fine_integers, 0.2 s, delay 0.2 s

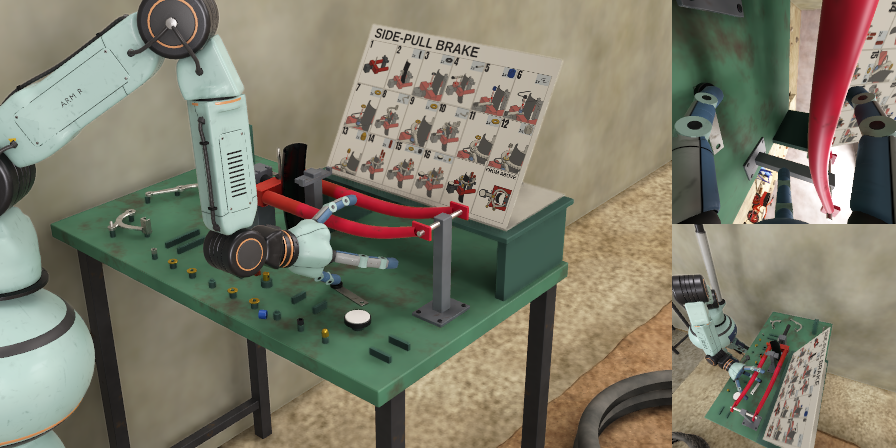R 348 -413 87, 89 -34 -32, 9 -54 84, 142, tips 0 -81 147, 71 41 146, -71 41 146. Base. Camera -912 -1121 826, 78 46 -43, 50 -87 -3
34807,-41341,8680,19352,7161,11160,14210,0,-8125,14708,7060,4089,14638,-7100,4099,14612,0,0,0

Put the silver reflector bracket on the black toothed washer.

33727,-41010,8547,19352,7202,11140,14210,0,-8550,14517,7043,4091,14657,-7057,4084,14628,3,0,0
